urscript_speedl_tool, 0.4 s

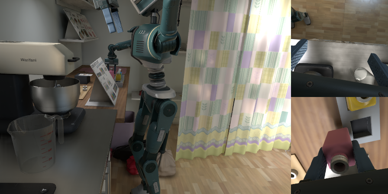R -277 348 1796, -1 100 -1, 100 1 4, 43. L -102 -5 769, 32 95 -3, -8 0 -100, 110. Base. Camera 1321, 1 30 96, 100 -5 0

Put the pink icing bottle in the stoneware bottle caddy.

speedl(in_tool([0.000, 0.110, 0.014, 0.01, 0.00, -0.02]), a=5) # right
rq_move(178) # right
speedl(in_tool([0.000, 0.000, 0.000, 0.00, 0.00, 0.00]), a=5) # left
rq_move(0) # left
set_base([0.000, 0.000, 0.000])
